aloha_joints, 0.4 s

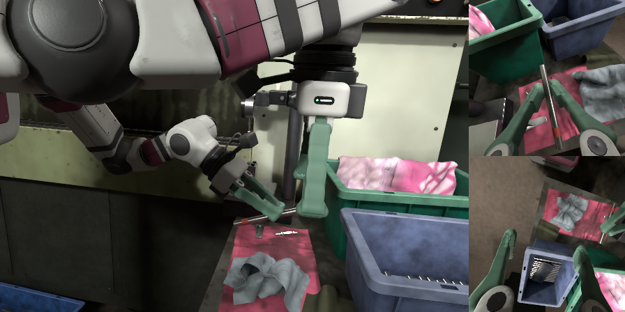R joints 87 -4 32 -164 112 -151, 533 52 197, 0 0 -100, 0 100 0, 100. L joints 5 35 118 -150 61 13, 497 238 78, 83 -13 -54, -13 -99 4, 10. Torso joints 569. Camera 494 -313 328, -13 95 -27, 99 15 5
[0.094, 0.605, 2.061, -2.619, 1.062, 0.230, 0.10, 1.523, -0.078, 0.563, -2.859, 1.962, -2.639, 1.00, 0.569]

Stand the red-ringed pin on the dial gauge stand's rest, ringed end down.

[-0.085, 0.654, 2.050, -2.587, 0.584, 0.170, 0.06, 1.521, -0.079, 0.566, -2.860, 1.964, -2.638, 1.00, 0.569]
